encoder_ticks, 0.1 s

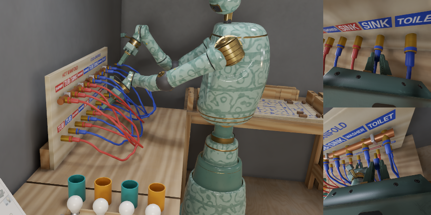R joints 51 6 -14 97 72 -137 78, 595 -156 1113, 52 18 -84, 0 -98 -22, 15. L joints 61 -6 -73 49 33 -94 79, 634 46 912, 63 36 -68, 0 -89 -46, 15. Torso joints 395. Base. Camera 214 1595 1460, 7 -95 -32, -99 -10 6
2632,2112,1886,3157,2865,491,2931,15,2741,1980,1223,2605,2418,976,2944,15,395,0,0,2048

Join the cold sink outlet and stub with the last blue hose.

2633,2112,1886,3156,2865,491,2932,0,2737,1985,1221,2613,2414,973,2951,31,395,0,0,2048
